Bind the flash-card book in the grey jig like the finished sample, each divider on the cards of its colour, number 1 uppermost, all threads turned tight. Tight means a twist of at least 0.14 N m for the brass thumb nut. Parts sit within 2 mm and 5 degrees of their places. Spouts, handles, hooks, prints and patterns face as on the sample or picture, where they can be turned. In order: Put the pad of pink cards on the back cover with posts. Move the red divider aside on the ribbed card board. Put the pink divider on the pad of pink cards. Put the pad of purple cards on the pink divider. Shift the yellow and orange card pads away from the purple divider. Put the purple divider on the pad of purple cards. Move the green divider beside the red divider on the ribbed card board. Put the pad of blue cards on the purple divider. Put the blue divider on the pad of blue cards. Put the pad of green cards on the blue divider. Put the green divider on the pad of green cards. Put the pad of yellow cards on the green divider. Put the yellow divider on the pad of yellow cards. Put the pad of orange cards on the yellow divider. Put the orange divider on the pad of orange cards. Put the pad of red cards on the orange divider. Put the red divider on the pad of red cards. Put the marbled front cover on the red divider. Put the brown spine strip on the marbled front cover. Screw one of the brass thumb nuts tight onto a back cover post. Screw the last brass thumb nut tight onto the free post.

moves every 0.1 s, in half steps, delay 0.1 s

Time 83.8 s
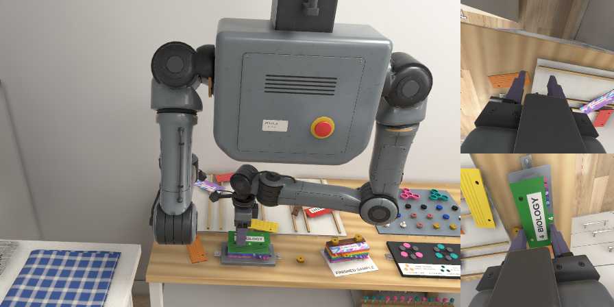C532 R518722484500600500500500400049e605665460 L464721510500600500500500600047e476657423

R500514500
R500516500
R500524500
R500530500
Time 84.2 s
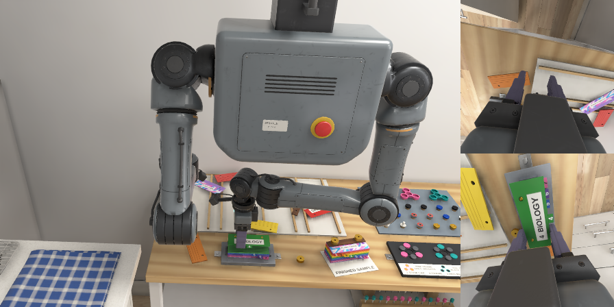C532 R518725484500600500500500400049e604665459 L464721510500600500500500600047e476657423

R499528498
R499522498
R500512500
hold
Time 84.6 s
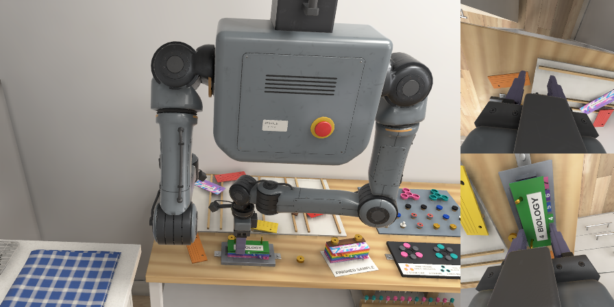C532 R518731484500600500500500400049e604665458 L464721510500600500500500600047e476657423

hold
R500500500500500500513
hold
hold
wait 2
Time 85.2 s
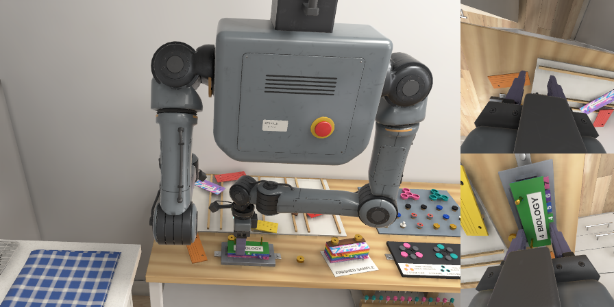C532 R518731484500600500500500400062e604665458 L464721510500600500500500600047e476657423

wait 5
R500498500
R500488500
R500476500
R500464500
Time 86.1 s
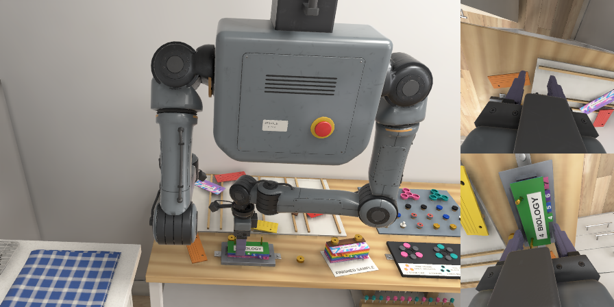C532 R518730484500600500500500400062e604665458 L464721510500600500500500600047e476657423

R501460502
R507470508
R515482517
R528490532500498500500
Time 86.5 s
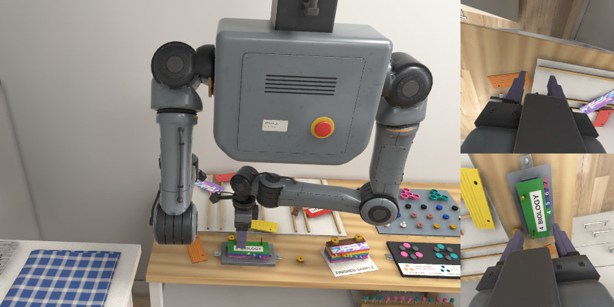C532 R518722485500600501500501400062e605665460 L464721510500600500500500600047e476657423

R540498545
R553500563500498503500
R566500578500496503500
R575500586500494503500
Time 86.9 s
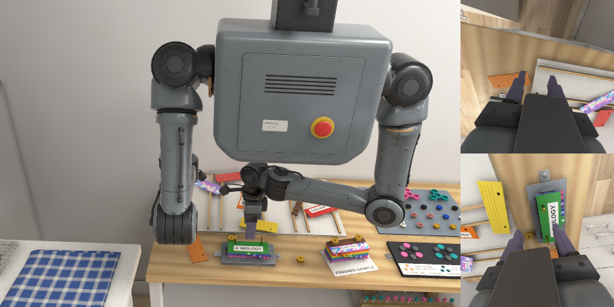C532 R527721494499600500502500400062e609664456 L464721510500600500500500600047e476657423

R579500593500494503500 L504500502
R580498597501496504500 L514500501
R582500599501496504500 L524502503500502500500
R583500597500496503500 L541504504500504500500
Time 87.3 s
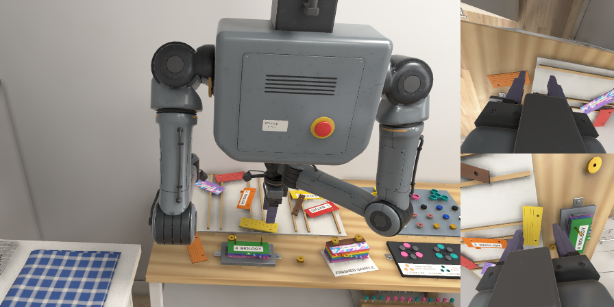C532 R544721514496600500506500400062e607664447 L465721510500600500500500600047e475657423

R582500596501496502500 L556506506500506500500
R582498599503494503500 L569508509500506500500
R582498599 L577508509502506499500
R582498596500496503500 L582508508502506499500
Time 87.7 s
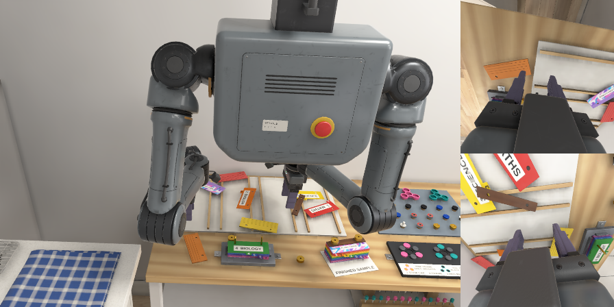C532 R562721535493600500509500400062e596664450 L477722511500600500504500600047e467657425

R579500593500494503500 L585508508500508500500
R570502585501496502500 L586508510499508498500
R559506573501498502500 L586508510499508498515
R548518554501498502500 L587506508499508498500
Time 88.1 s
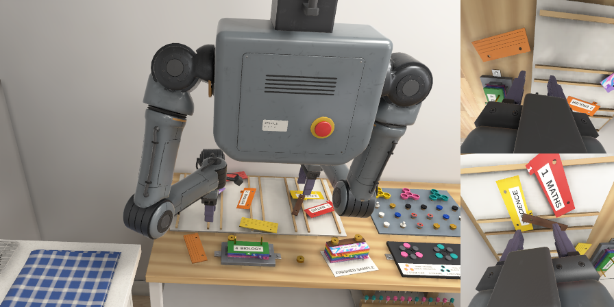C532 R581721557490600499513500401062e589664469 L497724513500600500510500599047e459660437

R533526538501498502500 L585504508502508499500
R519524521 L585502508502506499500
R509516511 L585502508499506498500
R504508505 L577500509499508498500
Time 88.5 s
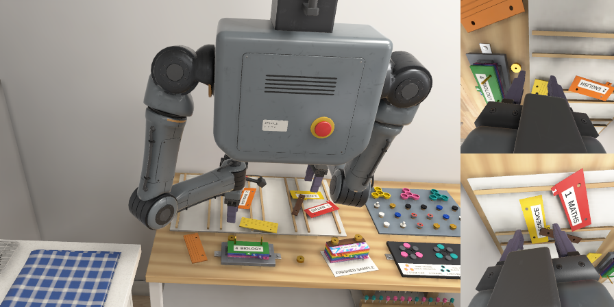C532 R587726564489599499514501401062e590663475 L514725515500600501515499599055e460663447

R501502502 L570498507500508500500
L554498503
L540500503500502497500
L525500502500502497500
